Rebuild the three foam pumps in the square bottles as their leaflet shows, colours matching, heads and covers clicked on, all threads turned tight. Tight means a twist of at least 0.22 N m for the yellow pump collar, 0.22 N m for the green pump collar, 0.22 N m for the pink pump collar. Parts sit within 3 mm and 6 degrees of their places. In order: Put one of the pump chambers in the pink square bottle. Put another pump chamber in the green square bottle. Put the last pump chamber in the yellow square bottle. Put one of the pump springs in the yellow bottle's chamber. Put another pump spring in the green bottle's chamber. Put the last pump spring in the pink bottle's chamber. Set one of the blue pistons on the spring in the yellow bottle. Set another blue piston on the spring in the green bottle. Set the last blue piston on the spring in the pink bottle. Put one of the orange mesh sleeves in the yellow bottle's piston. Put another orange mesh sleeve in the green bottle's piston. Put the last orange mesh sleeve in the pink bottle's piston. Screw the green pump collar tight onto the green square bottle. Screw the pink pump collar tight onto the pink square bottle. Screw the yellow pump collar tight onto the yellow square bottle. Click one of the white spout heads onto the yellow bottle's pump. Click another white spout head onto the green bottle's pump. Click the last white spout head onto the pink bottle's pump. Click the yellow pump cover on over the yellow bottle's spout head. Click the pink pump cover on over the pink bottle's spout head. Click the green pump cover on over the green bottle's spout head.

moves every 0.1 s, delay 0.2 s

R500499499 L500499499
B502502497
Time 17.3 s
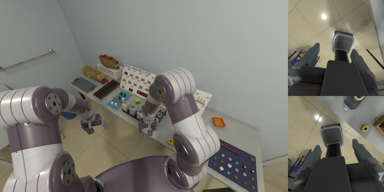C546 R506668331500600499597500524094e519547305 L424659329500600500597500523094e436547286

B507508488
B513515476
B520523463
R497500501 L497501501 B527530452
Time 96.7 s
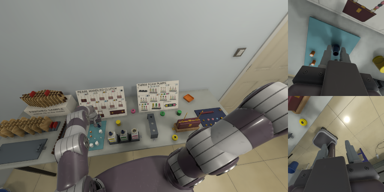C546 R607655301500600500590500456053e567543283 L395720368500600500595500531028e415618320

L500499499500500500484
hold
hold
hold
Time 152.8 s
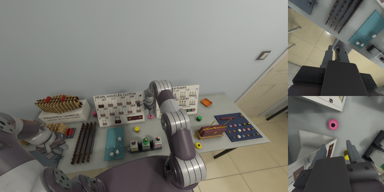C546 R510696388499600499557500418060e521587343 L389655297500600500585500552022e423545267

R504532503501498500500
R500526500
R499520499
R499510499
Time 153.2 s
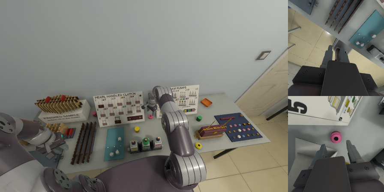C546 R516712393500600499565500424060e524604348 L389655297500600500585500552022e423545267

R500503499
hold
hold
hold
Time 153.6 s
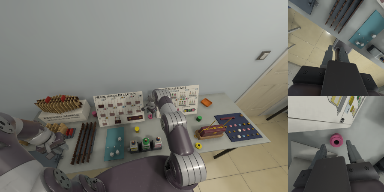C546 R515716393500600500565500424060e524606348 L389655297500600500585500552022e423545267

hold
R500499499
hold
hold
R500499499
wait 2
R501510499
R501520498
R501524499
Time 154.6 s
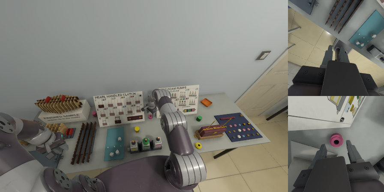C546 R515716393500600500565500424060e524608348 L389655297500600500585500552022e423545267

R501522499
R501513499501500500500
hold
hold
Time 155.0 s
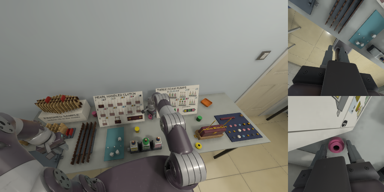C546 R515726393500600499565500424060e524616348 L389655297500600500585500552022e423545267

R500499499500500500460
R500499499500500500460
R501499499500500500460
R501499499500500500490
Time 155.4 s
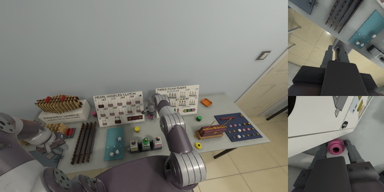C546 R515726393500600500565500424046e524616348 L389655297500600500585500552022e423545267

R501499499500500500490
R500499500500500500490
hold
R500499499
hold
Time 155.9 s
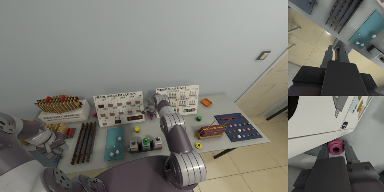C546 R515726393500600500565500424046e524616348 L389655297500600500585500552022e423545267

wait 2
R501493499
R502486498500497500500
R506476493500482500500
R511468488500466500500
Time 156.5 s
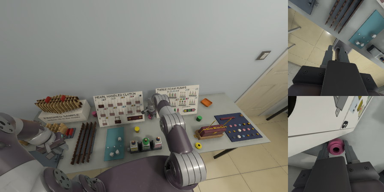C546 R515724393500600500565500424046e524613348 L389655297500600500585500552022e423545267

R515467483500456499500
R517471482499452499500
R518475482499450499500
R517476482499450499500
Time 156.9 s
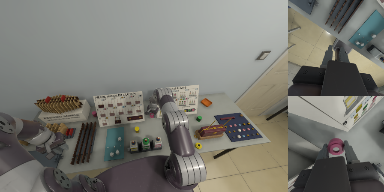C546 R520712388500600501594501466046e527597346 L389655297500600500585500552022e423545267

R517477481499450499500
R517478482499450499500
R517479482499450499500
R517480482500450499500
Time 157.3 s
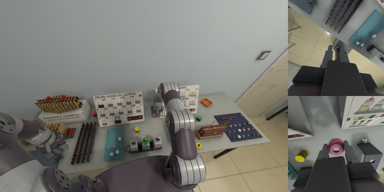C546 R527703380500600501593500538046e531585343 L389655297500600500585500552022e423545267

R517480481500450499500
R517481482499451499500
R517481482499451499500
R517482482499450499500
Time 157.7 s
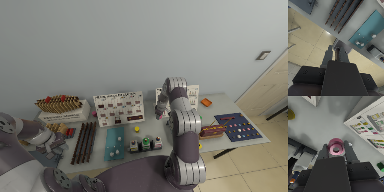C546 R533695374500600501552499586046e535577339 L389655297500600500585500552022e423545267

R517482482500450499500
R517483481500450500500
R517484481499451500500
R516486483499452499500
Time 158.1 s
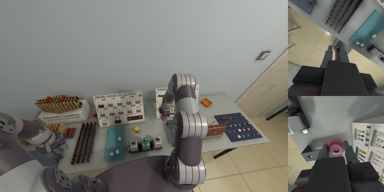C546 R541687366500600501472499596046e540567332 L389655297500600500585500552022e423545267

R513491486500461499500
R510496489500471499500
R506498494500484500500
R502499498
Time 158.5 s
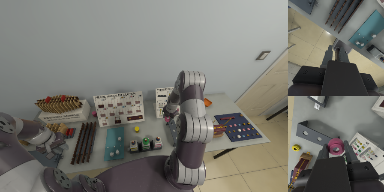C546 R547682360500600501421500561046e544562328 L389655298500600500585500552022e423545267

hold
hold
hold
B495506500
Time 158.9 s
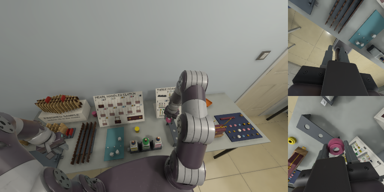C546 R547682359500600500416500554046e544562328 L389655298500600500585500552022e423545267

B486517500
B476528500
B468536500
B462542500
